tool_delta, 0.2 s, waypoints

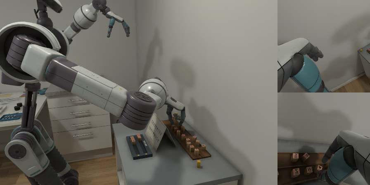R 203 531 1090, 2 100 -2, 93 -2 -36, 10, tips 21 37 153, 23 80 155, 8 54 93. L -152 36 1559, 0 100 0, -97 0 -22, 119, tips 21 14 152, 30 -130 154, 6 -130 154. Base. Camera 619, -1 30 95, 100 3 0

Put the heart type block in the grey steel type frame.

R493506514499501500501t500500500i500500500m500500499 L500500500 B500500500
